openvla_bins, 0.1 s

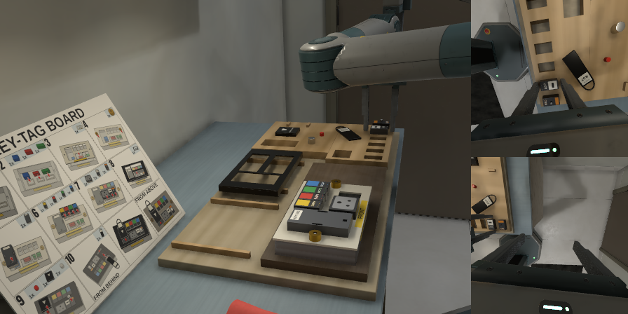R 485 -323 1439, 8 93 36, 46 -35 81, 128. L 392 -84 1279, 8 93 36, -94 -6 35, 58. Base. Camera 469, -7 -93 -36

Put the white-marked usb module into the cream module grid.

128 128 128 128 128 128 255 128 128 128 128 128 128 61 128 128 128
